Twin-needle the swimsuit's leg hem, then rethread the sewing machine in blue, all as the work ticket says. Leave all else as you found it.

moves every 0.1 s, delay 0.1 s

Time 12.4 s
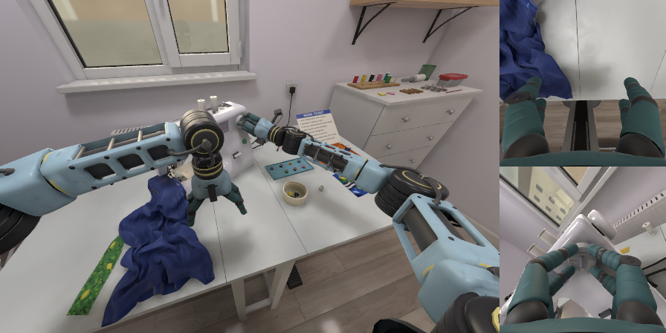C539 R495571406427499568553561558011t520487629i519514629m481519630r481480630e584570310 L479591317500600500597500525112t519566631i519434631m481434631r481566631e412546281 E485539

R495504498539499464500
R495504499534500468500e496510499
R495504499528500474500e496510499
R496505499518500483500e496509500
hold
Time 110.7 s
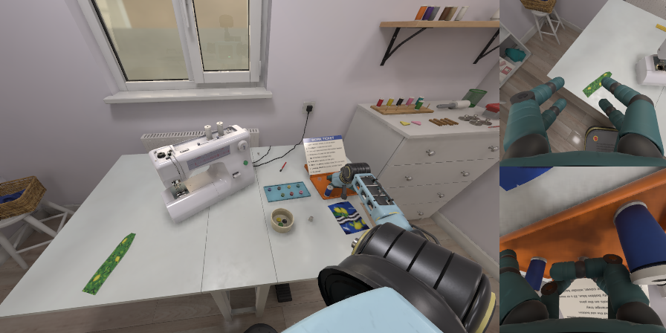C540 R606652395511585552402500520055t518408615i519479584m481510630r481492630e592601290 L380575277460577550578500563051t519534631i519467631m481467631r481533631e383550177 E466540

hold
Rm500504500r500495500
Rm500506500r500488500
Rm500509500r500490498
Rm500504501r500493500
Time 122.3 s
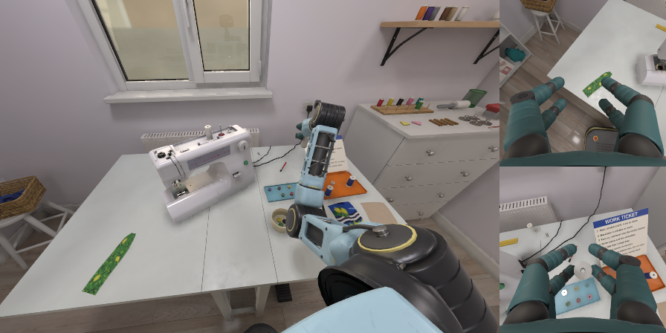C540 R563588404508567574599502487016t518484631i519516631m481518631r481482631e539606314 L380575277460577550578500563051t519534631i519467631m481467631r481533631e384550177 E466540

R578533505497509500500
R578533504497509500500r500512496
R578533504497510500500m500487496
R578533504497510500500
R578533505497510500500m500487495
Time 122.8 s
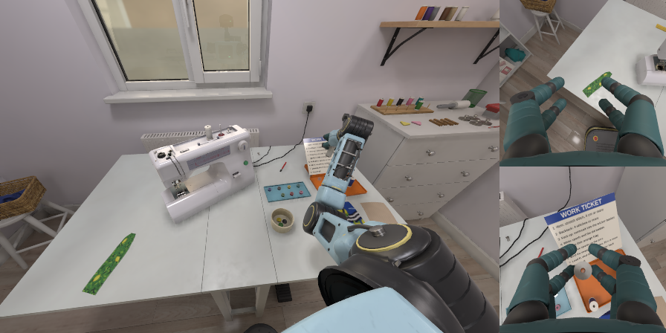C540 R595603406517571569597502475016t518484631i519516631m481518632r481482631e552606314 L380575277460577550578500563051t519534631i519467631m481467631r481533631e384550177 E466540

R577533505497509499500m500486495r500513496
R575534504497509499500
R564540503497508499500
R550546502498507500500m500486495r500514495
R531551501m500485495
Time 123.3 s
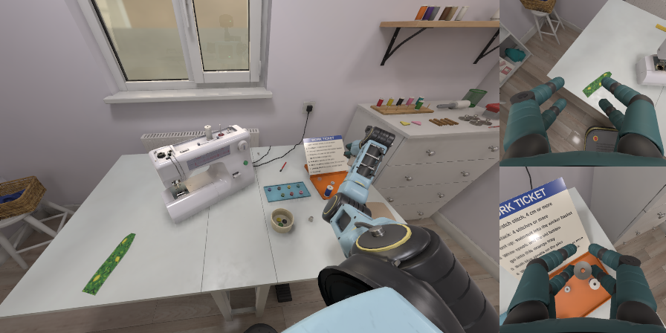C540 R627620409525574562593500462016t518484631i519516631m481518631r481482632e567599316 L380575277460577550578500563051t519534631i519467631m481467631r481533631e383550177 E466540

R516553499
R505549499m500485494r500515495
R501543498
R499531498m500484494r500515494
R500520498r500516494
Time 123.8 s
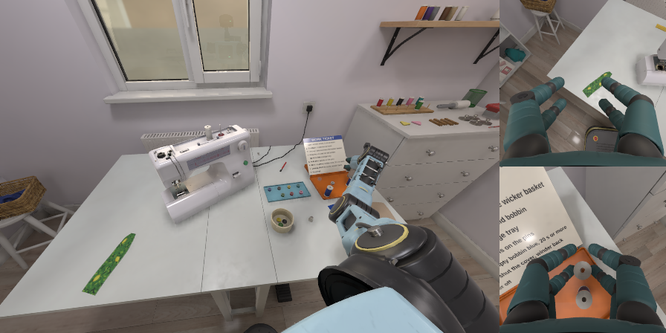C540 R631639409526574562592500461016t518484631i519516631m481517631r481482632e570600314 L380575277460577550578500563051t519534631i519467631m481467631r481533631e383550177 E466540

hold
Rm500484494
hold
Rm500483494r500517494
Rr500517493
Rm500483493
Rr500518493
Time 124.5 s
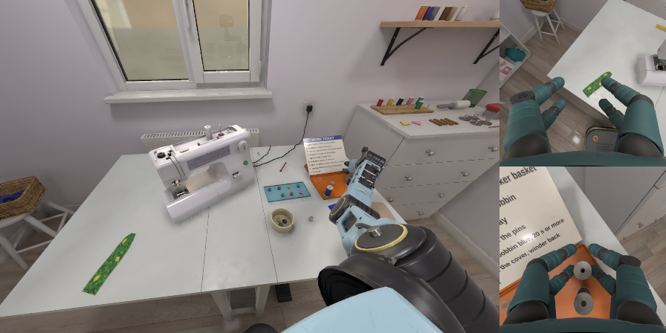C540 R631642409526574561592500461016t518484631i519516631m481517632r481482632e570600314 L380575277460577550578500563051t519534631i519467631m481467631r481533631e383550177 E466540

R499499499m500482493
R498498498
hold
Rr500518493
Rm500481492r500519492
hold
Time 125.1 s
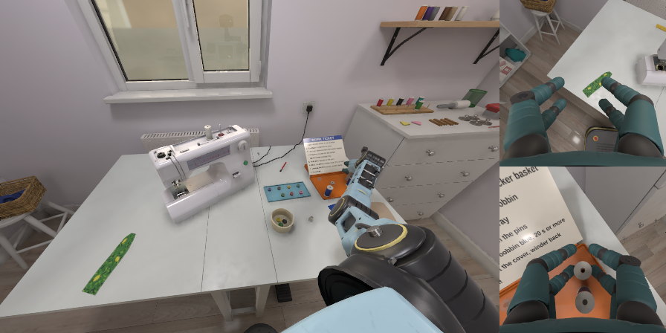C540 R631642408526574561592500461016t518484631i519516631m481517631r481483631e569600314 L380575277460577550578500563051t519534631i519467631m481467631r481533631e383550177 E466540

hold
Rt500491500i500510500m500490494r500510494
Rt500487500i500513500m500496495r500504495
Rm500498496r500502496
Rm500500497r500500497
Ri500503500m500501499r500499499
Rm500503500r500497500
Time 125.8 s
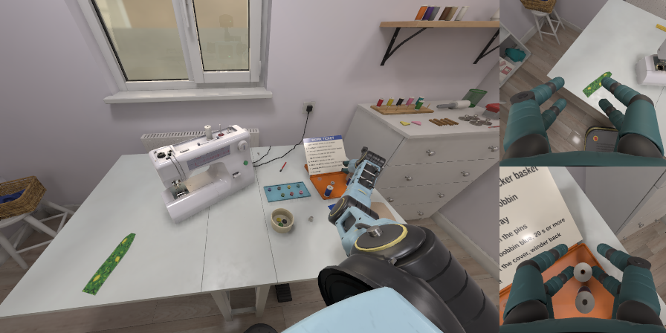C540 R631642408526574561592500461041t518471631i519528631m481519628r481481628e569600314 L380575277460577550578500563051t519534631i519467631m481467631r481533631e383550177 E466540

Rm500504501r500496501
Rm500507502r500493502
R499497498m500507503r500493503
R497491494m500506502r500494502
R495481490
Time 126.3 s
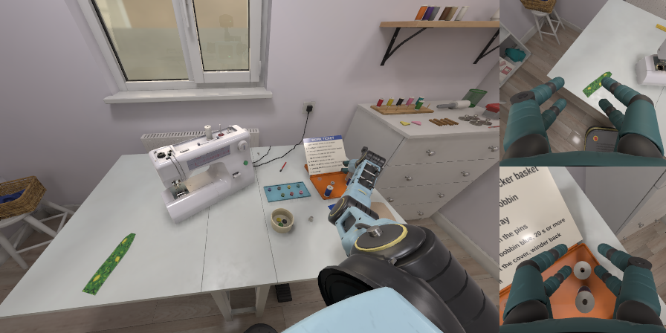C540 R630641408526574562592500461042t518471631i519529631m481527631r481473631e569601314 L380575277460577550578500563051t519534631i519467631m481467631r481533631e383550177 E466540

R493467484
R486456481500499500500e489514491
R470450483501497500500
R452450487502495500500
R438454492503493500500
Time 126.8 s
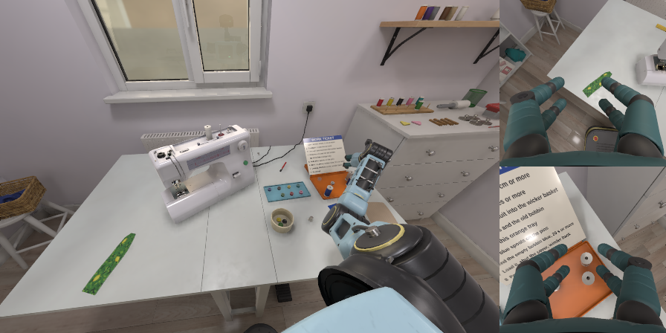C540 R624626402526574562592500462042t518471631i519529631m481529631r481472631e564606311 L380575277460577550578500563051t519534631i519467631m481467631r481533631e383550177 E466540

R430458496503492500500
R426460497503491500500
R425460498503491500500
R424460498503490500500
R424461498503490500500
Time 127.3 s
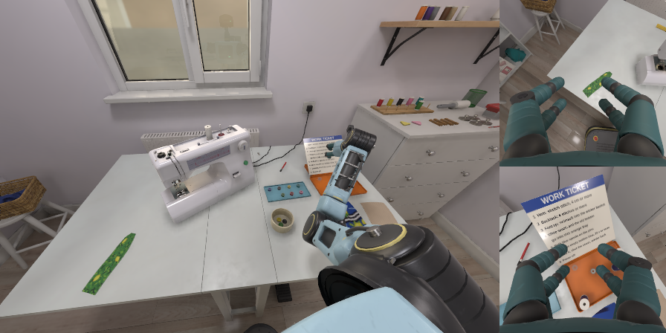C540 R595609401519571568596500472042t518471631i519529631m481529631r481472631e551611309 L380575277460577550578500563051t519534631i519467631m481467631r481533631e384550177 E466540

R425461498503490500500e475499502
R425461498503491500500e476496503
R425460498504491500500e476494505
R425460498504491501500
R425461498504490501500
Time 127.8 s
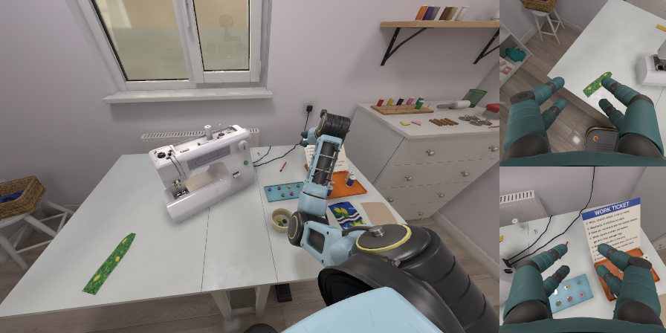C540 R564593401511567573599500485042t518471631i519529631m481529631r481472631e540610310 L380575277460577550578500563051t519534631i519467631m481467631r481533631e384550177 E466540

R425460498503490500500
R424461498503490500500
R424461498503490500500
R424464498502489500500
R423468497501488500500
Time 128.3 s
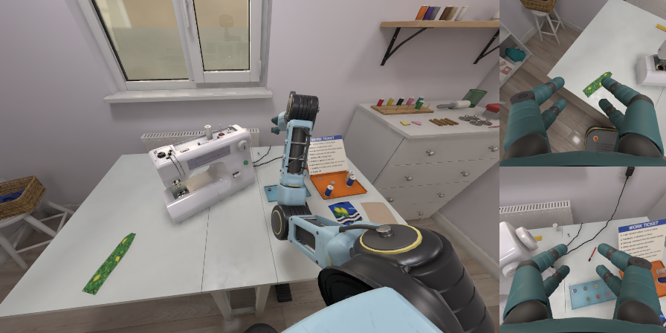C540 R532577401501564577600500498042t518471631i519529631m481529631r481472631e529604313 L380575277460577550578500563051t519534631i519467631m481467631r481533631e384550177 E466540

R422473496499486499500e474477507
R420478496498484499500
R420484496496481499500
R419489495495479499500
R418493494493478499500
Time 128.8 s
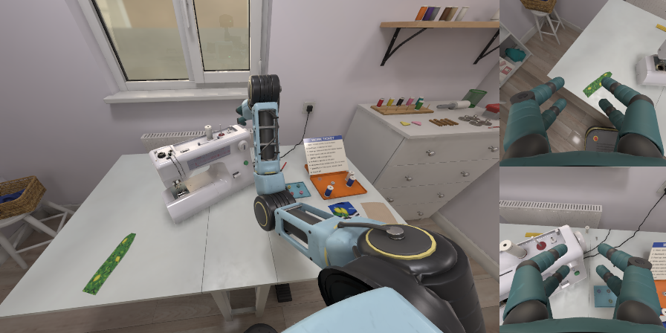C540 R495567400484567573597499522042t518471631i519529631m481529631r481472631e515592317 L380575277460577550578500563051t519534631i519467631m481467631r481533631e384550177 E466540

R419496495493478499500
R421500497493479499500
R430507503494482499500
R447518512496488499500
R465526519498493500500
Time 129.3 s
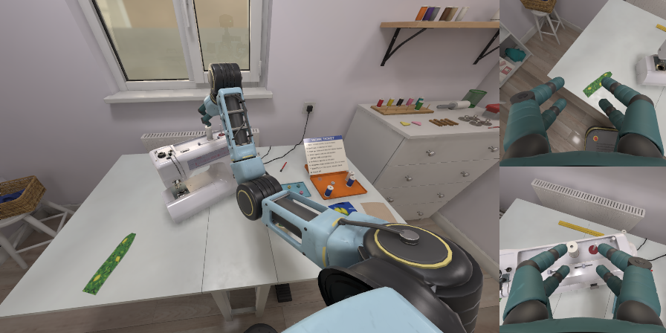C540 R464568400469574559588499547042t518471631i519529631m481529631r481472631e506580317 L380575277460577550578500563051t519534631i519467631m481467631r481533631e384550177 E466540

R479529522
R488526519
R493519514
R496512509
R499506505
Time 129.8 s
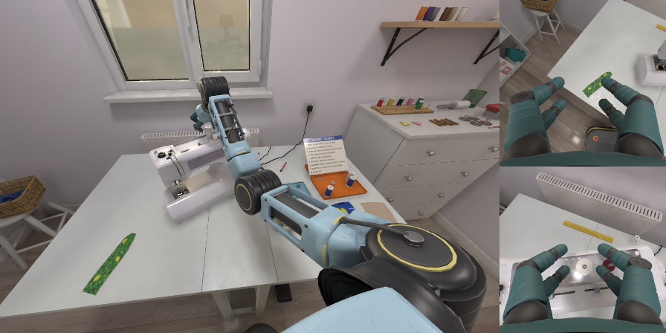C540 R457577407467575558587500550042t518471631i519529631m481529631r481472631e506578318 L380575276460577550578500563051t519534631i519467631m481467631r481533631e384550176 E466540

hold
hold
hold
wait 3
R503500500
hold
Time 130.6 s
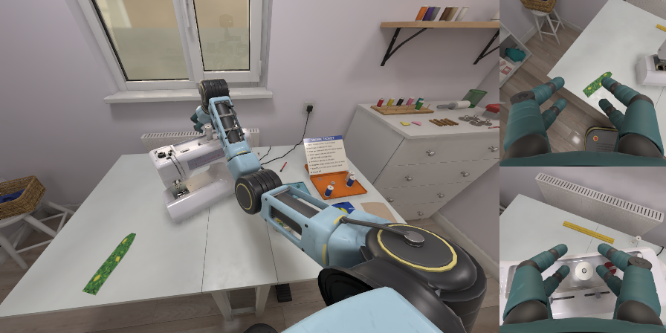C540 R457578408467574558587500550042t518471631i519529631m481529631r481472631e506578318 L380575276460577550578500563051t519534631i519467631m481467631r481533631e384550177 E466540

hold
R502500499
hold
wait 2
Rt500510500i500491500m500491500r500509500
Rt500512500i500488500m500488500r500511500
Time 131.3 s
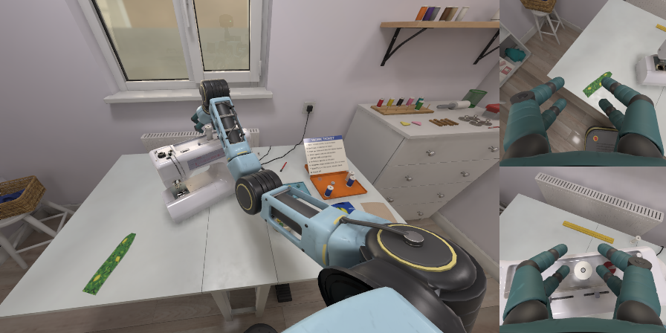C540 R457579408467574558587500550038t518473631i519527631m481527631r481473631e506578318 L380575276460577550578500563051t519534631i519467631m481467631r481533631e384550177 E466540

Rt500508500i500491500m500492500r500508500
Rt500509497i500486496m500487496r500513496
Rt500521490i500469484m500469484r500531484
Rt500530482i500458470m500456469r500544469
Rt500521488i500470478m500458472r500542472
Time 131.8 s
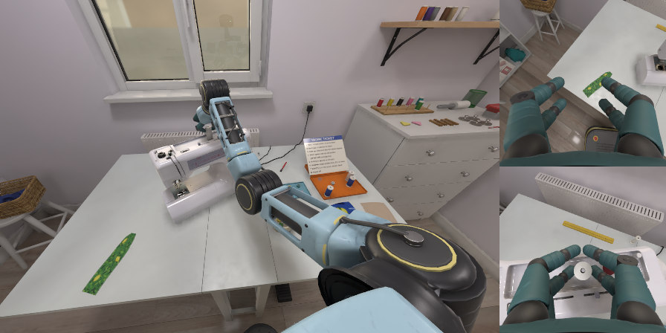C540 R457579408467574558587500550000t518493626i519504625m481517630r481482630e506578318 L380575276460577550578500563051t519534631i519467631m481467631r481533631e384550176 E466540

Rt500512493i500481487m500464478r500536478
R501496499t501506496i500489493m500472485r500529485
R501488499t501500500i500498499m500480492r500520492
R501478499t500494502i500507502m500489496r500511496
R502468499t500489504i500515505m500498500r500502500
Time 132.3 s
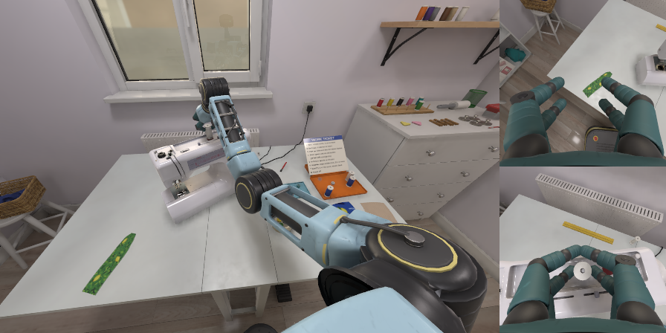C540 R457576408467574558587500550000t519490627i519505625m481517630r481482630e506576319 L380575276460577550578500563051t519534631i519467631m481467631r481533631e384550176 E466540

R507462497t500493503i500511504m500495499r500505499
R519461491t500506498i500493497m500480492r500520492
R536468485501502500500t500521489i500472483m500464479r500536479
R556482481502506501500t500528482i500462470m500455465r500547464
R571496483504511502500t500517488i500475480m500458469r500543468
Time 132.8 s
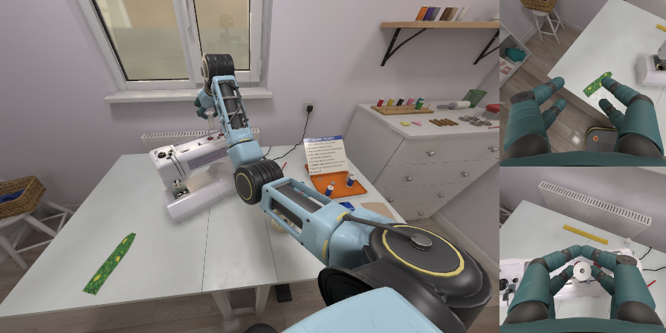C540 R464563405467574559587499549000t519493626i519503624m481516630r481482630e506572320 L381575276460577550578500563051t519534631i519467631m481467631r481533631e384550177 E466540

R579506488505516502500t500511494i500484489m500465478r500537477e523545497
R582511493507520502500t500505498i500492495m500472485r500529485
R582514496507522502500t500499501i500500499m500480491r500521491
R583516497506522501500t500493503i500509504m500490496r500512496
R583519496505521501500t500487504i500516506m500499499r500503499
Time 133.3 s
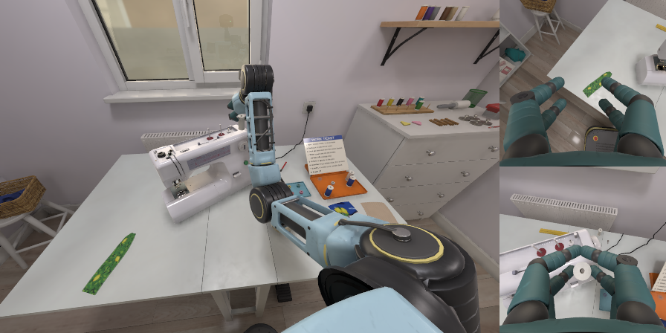C540 R496565401480567572596500527000t519491626i519504624m481517630r481482631e514589318 L380575276460577550578500563051t519534631i519467631m481467631r481533631e384550177 E466540

R583523495503519501500t500492503i500511505m500495499r500506498
R582528494502518501500t500507497i500491496m500479491r500521491
R581532493500516500500t500524488i500469480m500462477r500538477
R579535492498514500500t500532478i500459463m500452458r500549458e531526487
R578537491497512500500t500520486i500472476m500454463r500547462
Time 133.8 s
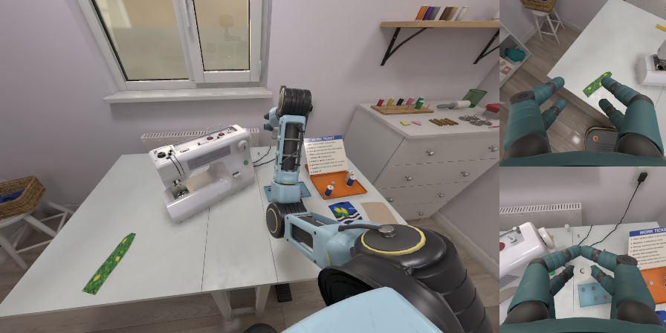C540 R532577399499564577600501500000t519493625i519502622m481516630r481483630e528604313 L380575277460577550578500563051t519534631i519467631m481467631r481533631e384550177 E466540

R577538491496511500500t500514491i500480485m500460471r500542470
R577538490496510500500t500508495i500487492m500466479r500535478
R577538490496510499500t500503498i500495497m500474486r500528485
R576538490496510499500t500497502i500503502m500482493r500519492
R576538491496511500500t500491504i500512505m500491497r500510496
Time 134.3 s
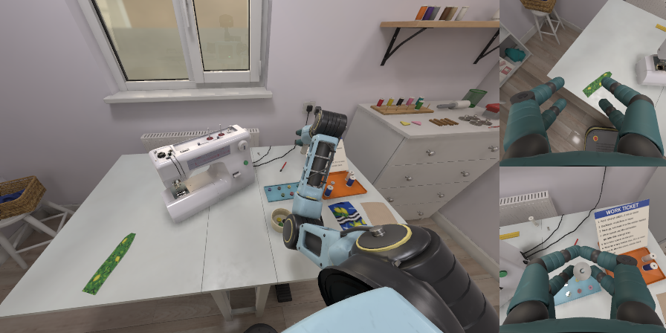C540 R564593395509568573599501486000t519491626i519503623m481517630r481482631e539612307 L380575277460577550578500563051t519534631i519467631m481467631r481533631e384550177 E466540

R576538491496511500500t500488505i500518507m500499500r500502499
R576538491496511500500t500499500i500502501m500485494r500516494e527507492
R576539490495510500500t500518491i500477486m500466481r500535480
R576539490496510500500t500531479i500460466m500453461r500548461
R571541491496510500500t500526482i500466470m500452458r500548458
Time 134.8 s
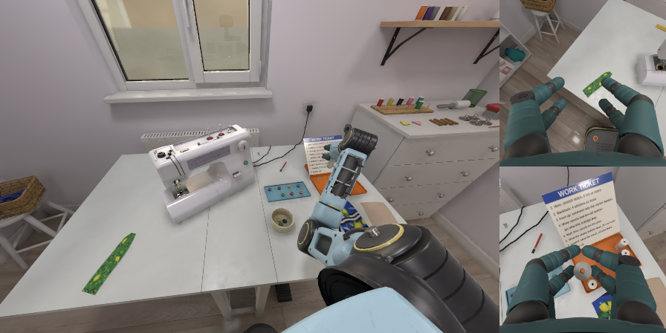C540 R595609391518572567596501472000t519493625i519502622m481516630r481483630e549614304 L380575277460577550578500563051t519534631i519467631m481467631r481533631e384550177 E466540

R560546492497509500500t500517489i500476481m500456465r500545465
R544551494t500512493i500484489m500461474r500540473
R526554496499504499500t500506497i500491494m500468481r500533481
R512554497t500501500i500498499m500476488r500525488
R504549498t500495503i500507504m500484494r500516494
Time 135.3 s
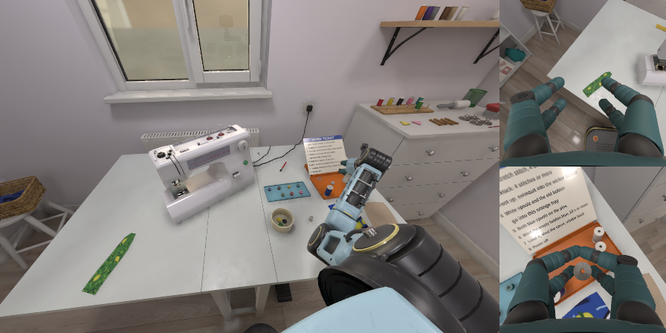C540 R612627389523574563594501465000t519492625i519502621m481516630r481483630e554615302 L380575277460577550578500563051t519534631i519467631m481467631r481533631e383550177 E466540

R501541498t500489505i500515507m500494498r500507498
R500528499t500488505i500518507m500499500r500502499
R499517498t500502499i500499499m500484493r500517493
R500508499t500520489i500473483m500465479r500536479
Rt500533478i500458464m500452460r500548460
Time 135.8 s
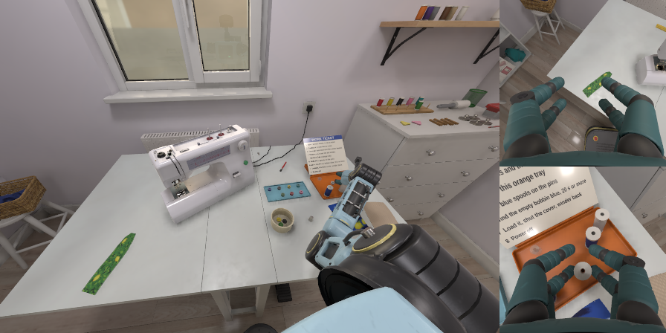C540 R613641389524574563593500464000t519490626i519507624m481517630r481483630e552618297 L380575277460577550578500563051t519534631i519467631m481467631r481533631e383550177 E466540

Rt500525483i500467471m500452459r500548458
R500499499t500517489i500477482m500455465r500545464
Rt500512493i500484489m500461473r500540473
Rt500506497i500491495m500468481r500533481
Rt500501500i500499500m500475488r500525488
